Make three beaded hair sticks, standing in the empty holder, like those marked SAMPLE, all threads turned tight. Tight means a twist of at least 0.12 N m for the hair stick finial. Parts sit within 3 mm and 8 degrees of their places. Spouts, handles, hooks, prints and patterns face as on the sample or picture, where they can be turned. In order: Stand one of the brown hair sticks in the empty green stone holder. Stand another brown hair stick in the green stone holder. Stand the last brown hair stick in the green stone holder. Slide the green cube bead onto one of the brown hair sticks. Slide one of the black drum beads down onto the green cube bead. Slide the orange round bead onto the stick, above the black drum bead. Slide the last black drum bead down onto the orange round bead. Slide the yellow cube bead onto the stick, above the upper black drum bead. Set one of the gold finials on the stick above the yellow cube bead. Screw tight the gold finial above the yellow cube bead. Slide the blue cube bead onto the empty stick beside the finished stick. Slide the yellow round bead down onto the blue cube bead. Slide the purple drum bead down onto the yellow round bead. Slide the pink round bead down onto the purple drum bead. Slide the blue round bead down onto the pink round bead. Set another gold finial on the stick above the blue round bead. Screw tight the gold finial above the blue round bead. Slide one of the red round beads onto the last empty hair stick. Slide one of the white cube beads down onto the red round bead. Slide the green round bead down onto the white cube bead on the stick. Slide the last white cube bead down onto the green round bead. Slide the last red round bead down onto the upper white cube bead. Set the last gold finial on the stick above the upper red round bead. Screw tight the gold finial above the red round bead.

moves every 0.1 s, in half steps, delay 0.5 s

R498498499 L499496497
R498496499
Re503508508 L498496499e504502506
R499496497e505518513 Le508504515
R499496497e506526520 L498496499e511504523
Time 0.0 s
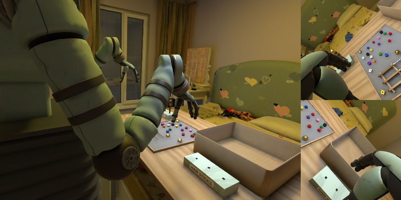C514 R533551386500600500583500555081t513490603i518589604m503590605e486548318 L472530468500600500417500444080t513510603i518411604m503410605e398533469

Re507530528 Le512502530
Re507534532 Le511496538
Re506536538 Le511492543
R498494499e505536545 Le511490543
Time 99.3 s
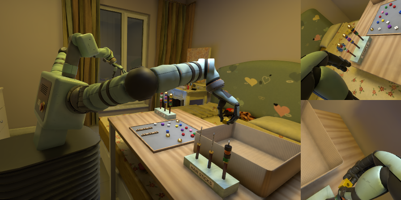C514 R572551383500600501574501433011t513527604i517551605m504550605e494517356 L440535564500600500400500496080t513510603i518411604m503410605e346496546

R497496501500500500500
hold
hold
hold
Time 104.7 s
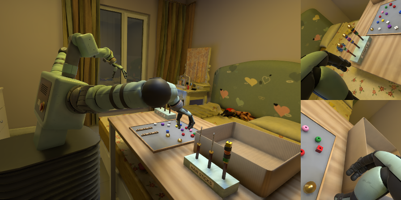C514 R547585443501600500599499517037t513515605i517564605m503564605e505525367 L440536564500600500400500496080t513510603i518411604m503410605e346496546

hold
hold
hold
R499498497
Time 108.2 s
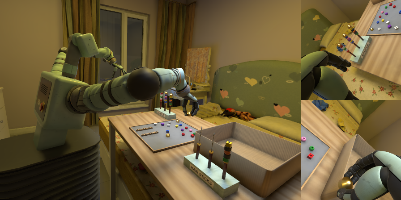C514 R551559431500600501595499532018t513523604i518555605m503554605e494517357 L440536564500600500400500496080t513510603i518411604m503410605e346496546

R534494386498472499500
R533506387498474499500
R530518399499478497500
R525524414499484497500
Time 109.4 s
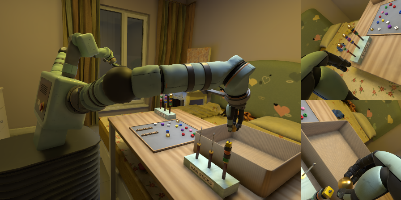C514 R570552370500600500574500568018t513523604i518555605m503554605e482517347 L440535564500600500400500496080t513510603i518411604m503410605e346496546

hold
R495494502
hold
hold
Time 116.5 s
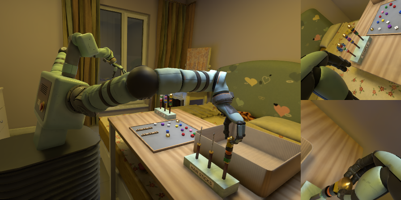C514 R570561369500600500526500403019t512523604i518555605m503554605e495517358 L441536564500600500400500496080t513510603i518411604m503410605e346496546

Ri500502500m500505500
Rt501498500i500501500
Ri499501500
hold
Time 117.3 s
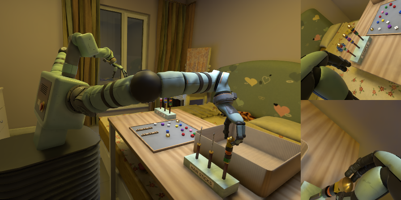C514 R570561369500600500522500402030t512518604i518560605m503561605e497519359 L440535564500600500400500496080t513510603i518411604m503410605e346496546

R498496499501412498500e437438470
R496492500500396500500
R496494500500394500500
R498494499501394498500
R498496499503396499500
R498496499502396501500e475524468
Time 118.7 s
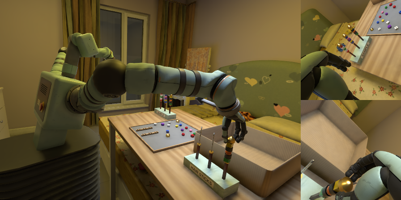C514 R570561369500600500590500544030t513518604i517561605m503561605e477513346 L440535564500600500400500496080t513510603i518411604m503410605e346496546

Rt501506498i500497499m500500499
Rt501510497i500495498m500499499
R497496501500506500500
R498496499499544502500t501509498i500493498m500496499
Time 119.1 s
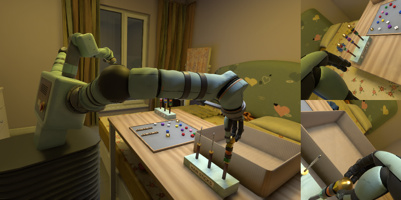C514 R570561370501600500580499560021t513522605i517556605m503555605e480516346 L440536564500600500400500496080t513510603i518411604m503410605e346496546

R496496498499584502500
R496496500498600499500t501510498i499492498e485458513
R497496501501604498500
R500496500501604498500
R500498500501606498500i500493498
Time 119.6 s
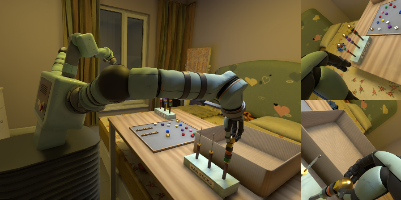C514 R570561370500600500581499558019t513524604i518556605m503555605e479516346 L440536564500600500400500496080t513510603i518411604m503410605e346496546

R498496499499606497500
R496496498498606499500
R497496496500604500500
R497496496500598500500t502508498i499495499m500498499
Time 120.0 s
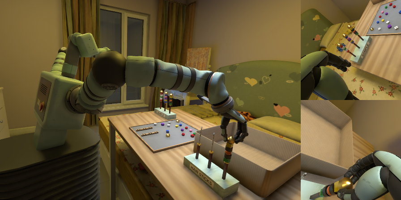C514 R570561369499600500600501492019t512523604i518555605m503554605e476508348 L440535564500600500400500496080t513510603i518411604m503410605e346496546

R496498498500560500500t501503500i500498500m500499500
R496498498498520499500t500499500i500501500m500501500
Rt500499500i500501500
Rt500498500i500502500m500502500
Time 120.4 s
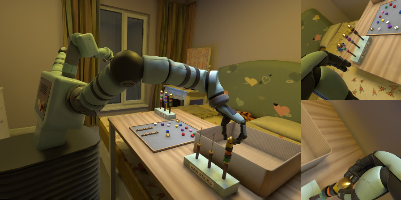C514 R570561370500600500563500423019t512523604i518555605m503554605e487509355 L440536564500600500400500496080t513510603i518411604m503410605e346496546

Rt500498500i500503500m500503500
Rt500496500i500504500m500505500
hold
Rt501498500
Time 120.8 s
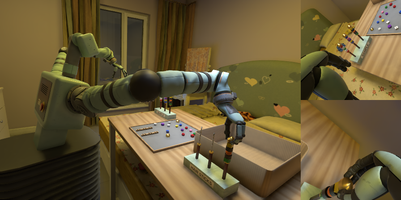C514 R570561369501600500522499402020t512522605i518556605m503555605e496519359 L441536564500600500400500496080t513510603i518411604m503410605e346496546

Rt501499500
hold
hold
R496496500502456501500
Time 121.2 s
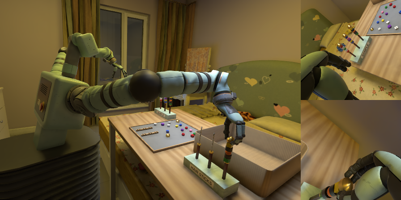C514 R570561369501600499522499402026t511520605i518559605m503558605e497519359 L440535564500600500400500496080t513510603i518411604m503410605e346496546

R496496500504412502500e437432474
R495492497502396501500
R495494497503396499500
R498496499503396499500
R498496499503394499500
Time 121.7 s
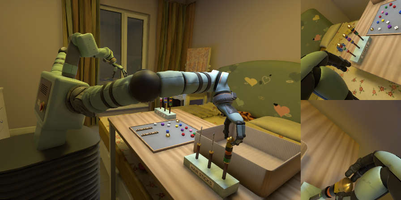C514 R570561369500600500526500404030t512518605i518561605m503561605e497519359 L440536564500600500400500496080t513510603i518411604m503410605e346496546

R498496499503394499500
R498496499501396498500
R498496499502396496500
R498496499501402498500t500504500i500497500m501497500
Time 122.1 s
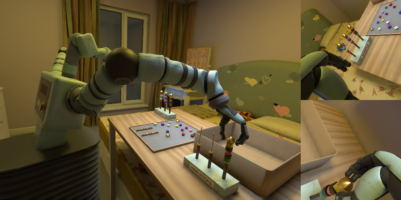C514 R569561369499600500586501449030t512518605i518561605m503561605e482506353 L440535564500600500400500496080t513510603i518411604m503410605e346496546

R499494502501438498500t500506500i500495500m501495500
R498494504501478498500i500495500
R496496500500496500500t500505500i500495500m500495500
R496496500t500501500i500499500m499500500
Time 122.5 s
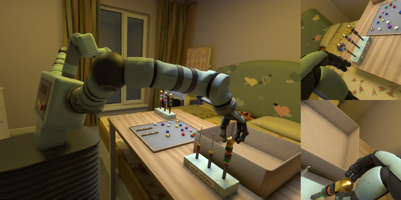C514 R569561369499600500596501526030t512518605i518561605m503561605e476509347 L440535564500600500400500496080t513510603i518411604m503410605e346496547

Rt501505499i500497499m500499500
Rt501509497i499495498m500499499
Rt501511497i499493498m500497499
R496496500500508500500
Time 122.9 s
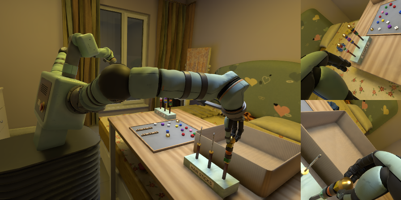C514 R570561369500600501580499560021t512522605i518556606m504556605e480516346 L441536564500600500400500496080t513510603i518411604m503410605e346496547

R496496498500544500500i500492498m500496499
R496496498499584502500e477466502
R496496500497602501500t501510497
R499496502498604499500
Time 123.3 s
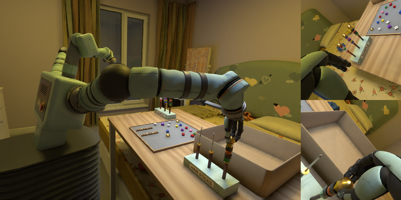C514 R570561369500600501580500560019t513524604i518556605m503556605e480516346 L440535564500600500400500496080t513510603i518411604m503410605e346496546

R499496502501604498500
R500496500501604498500e538494531
R499496497500606500500
R499496497498606499500
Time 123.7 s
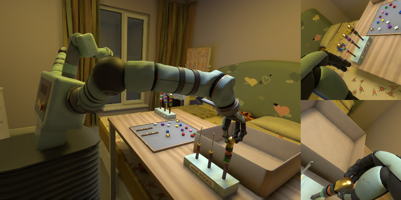C514 R569561369499600500598501521019t512524604i518555605m503555605e477512346 L440535564500600500400500496080t513510603i518411604m503410605e346496546

R496496498498606499500
R496496498500598500500t502508498i499495499m500497499
R496496498500560500500t501503500i500498500m500499500
Rt500499500i500501500m500501500
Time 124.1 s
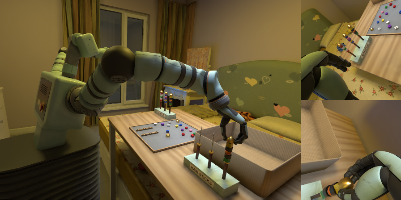C514 R570561370499600501584501445019t512524604i518555605m503555605e480505352 L440536564500600500400500496080t513510603i518411604m503410605e346496546

R494496499500504500500t500499500i500501500
Rt500498500i500502500m500502500
Rt500498500i500503500m500503500
Rt500496500i500504500m500504500
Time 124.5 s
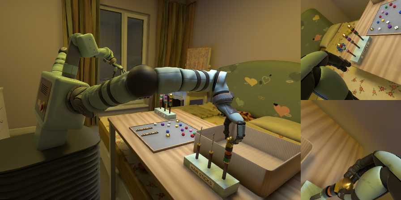C514 R570561369500600501526501403019t512524604i518555605m503555605e495516358 L441536564500600500400500496080t513510603i518411604m503410605e346496546

Rm500504500
Rt501498500
Rt501499500
hold
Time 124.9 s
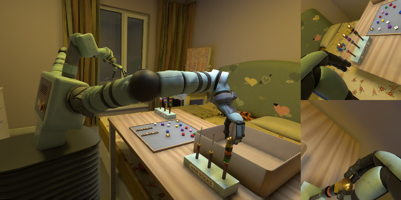C514 R570561369500600500522500402023t511521604i518557606m503557605e497519359 L440535564500600500400500496080t513510603i518411604m503410605e346496546

hold
hold
hold
R496498498
hold
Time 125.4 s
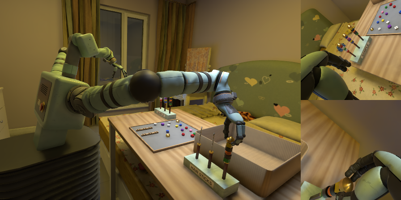C514 R570561369500600501522501402030t512518604i518561606m503561605e497519359 L440536564500600500400500496080t513510603i518411604m503410605e346496546

hold
R496496498500456500500
R496496498500412500500e435424478
R492492498500396500500
R494494499502394501500
R496496498503394499500
R498498499503394499500
R498496499501394498500
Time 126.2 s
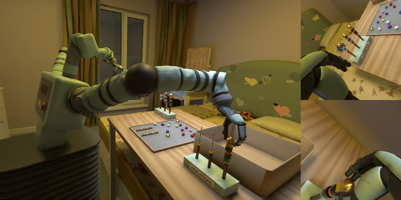C514 R570562369500600500543500410030t512518604i518561606m503561605e493515358 L441536564500600500400500496080t513510603i518411604m503410605e346496546

R498494499501396498500
R498496499503396499500
R498496499503402499500t500503500i500496500m500497500
R499494502501438498500t500505500i500494500m500495500
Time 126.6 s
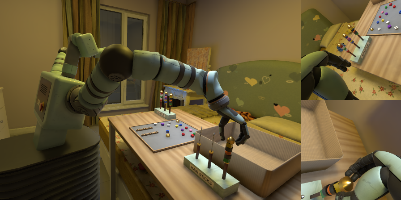C514 R569561369499600500595501468030t512518604i518561606m503561605e479504353 L440535564500600500400500496080t513510603i518411604m503410605e346496546

Rt500505500i500494500m500495500
Rt500505500i500495500m500495500
R496496500500500500500t500501500i500498500m500499500
Rt501505499i499496499m500499500
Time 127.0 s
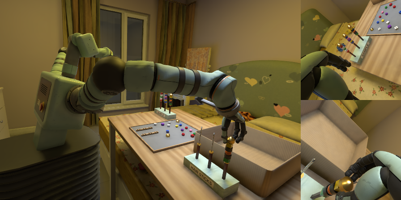C514 R569561369499600500590500544030t512518604i518561606m503561605e477512346 L440535564500600500400500496080t513510603i518411604m503410605e346496547

Rt501509498i499493498m500499499
Rt501511497i499492497m500498498
R497496501498508499500
R496496498497544501500t501511497i500491497m501497499
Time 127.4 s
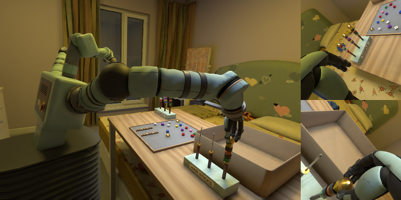C514 R569561369500600500580500560021t512522605i518556606m503555605e480515346 L440536564500600500400500496080t513510603i518411604m503410605e346496547

R496496498499584502500e476464504
R497496501500600500500
R497496501499604497500
R499496502499604497500
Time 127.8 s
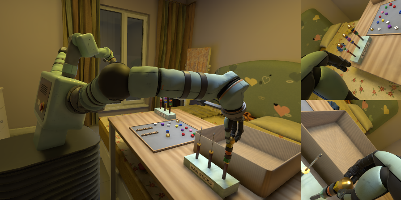C514 R570561369500600500581500559019t512523604i517555605m503555604e480515346 L440535564500600500400500496080t513510603i518411604m503410605e346496546

R500496500501604498500e537492533
R499496497501606498500
R497496496498606499500t503511497i499491498
R496496498498606499500
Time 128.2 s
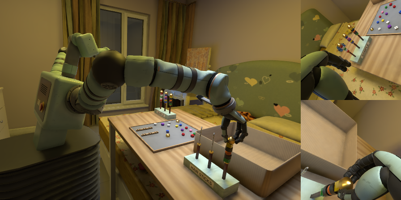C514 R569561369498600500600502502019t511523604i518555605m504555605e476508348 L440535564500600500400500496080t513510603i518411604m503410605e346496546

R496496498500598500500t503508498i499493498
R495496496500560500500t500503499i500498499m500499500
R495498496t499500500i500500499m500501500
Rt499499500i500502500m500502500
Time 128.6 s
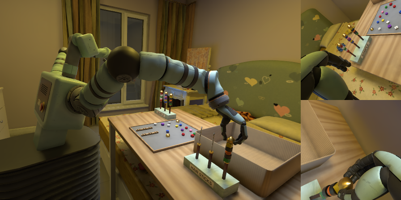C514 R570561369499600500571501430019t511523604i518555605m504555605e483505355 L440536564500600500400500496080t513510603i518411604m503410605e346496547

Rt500498500i500502500m500503500
Rt500498500i500503500m500503500
Rt500496500i500504500m500503500
Rt501497500m500503500
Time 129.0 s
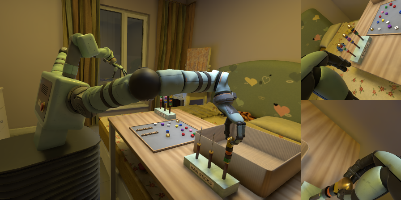C514 R570561369500600500523500403020t512522604i518555605m504555605e496518359 L441536564500600500400500496080t513510603i518411604m503410605e346497547

hold
hold
hold
Rt501500500
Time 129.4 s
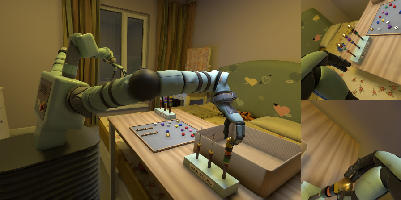C514 R570561369500600500523500403025t511520604i518558605m504558605e496519359 L440535564500600500400500496080t513510603i518411604m503410605e346496547

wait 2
R496496500500458500500e469456492
R496496500500414500500
R495494497501398498500
R495494497501396498500
R496496498502394501500
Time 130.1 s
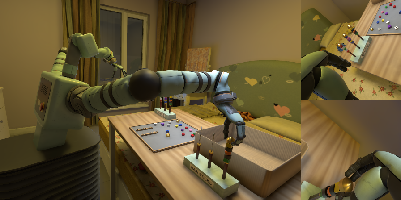C514 R570561369500600500523500403030t512518604i518561605m504561605e496519359 L440535564500600500400500496080t513510603i518411604m503410605e346496546

R498496499502394501500
R500496500501394498500
R498496499501396498500
R498496499502396501500
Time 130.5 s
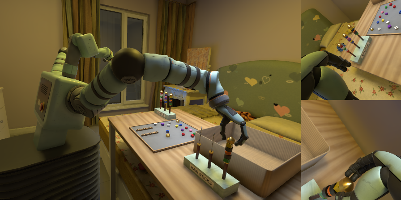C514 R569561369500600500574500433030t513518604i518561605m504561605e485506356 L440535564500600500400500496080t513510603i518411604m503410605e346496546

R499496502500402500500t500503500i499497500m500498500
R498496504501438498500t500505500i499495500m500496500
Ri500495500m500496500
R496494500t500504500i500495500m500496500
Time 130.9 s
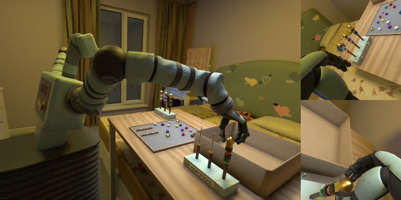C514 R569561369500600499600500507030t513518604i518561605m504561605e476505350 L440536564500600500400500496080t513510603i518411604m503410605e346496547

Rt500499500i500498500m500496500
Rt500500499m500498501
Rt500505499i500497499m499500500
Rt501510498i500494498m500500499
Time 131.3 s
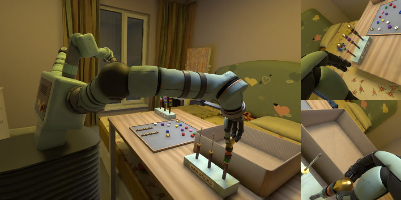C514 R570562369500600500580500559024t513521604i518557605m504558605e479515346 L441536564500600500400500496080t513510603i518411604m503410605e346497547

R497496501500506500500t501509499i500495499
R497496501500544500500m500498499
R496496498498584499500i499495499e476462504
R496496500498600499500t501507498i499494498
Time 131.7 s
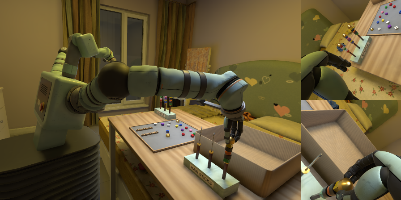C514 R569561369500600500581500559022t513521604i518555606m504555606e479515346 L440535564500600500400500496080t513510603i518411604m503410605e346496547

R497496501501604498500t501508498i499493498m500497499
R500498500501604498500t501509497
R500498500501606498500t502510497i500493498
R498496499501606498500
